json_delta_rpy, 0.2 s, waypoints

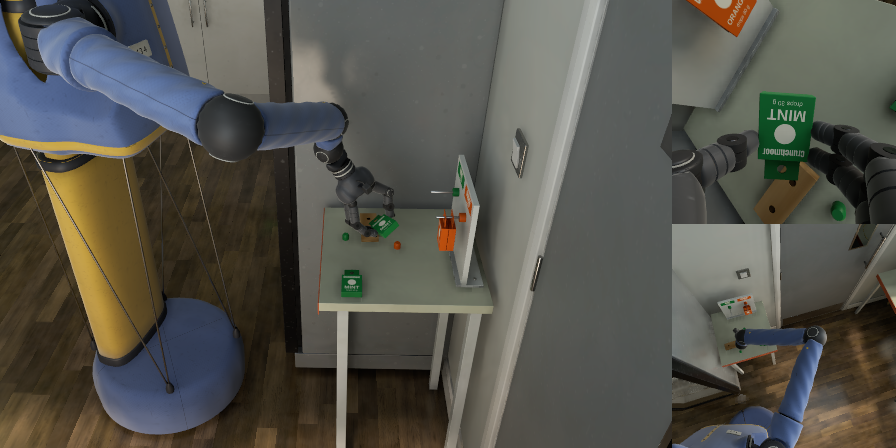R 778 13 105, 51 15 -85, -55 -70 -46, 49, tips 0 -36 176, 15 36 178, -15 35 178. Base. Camera 1073 -1338 1073, -24 78 -58, 95 30 0

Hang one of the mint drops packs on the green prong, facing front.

{"arm": {"position": {"x": 11.1, "y": 8.2, "z": 5.4}, "rotation": {"roll": 13.1, "pitch": -3.8, "yaw": -14.0}, "grip": 0.23, "thumb": {"thumb_x": 0.0, "thumb_y": 8.4, "thumb_z": -1.6}, "index": {"index_x": 0.0, "index_y": -5.3, "index_z": -1.2}, "middle": {"middle_x": 0.0, "middle_y": -5.7, "middle_z": -1.3}}}
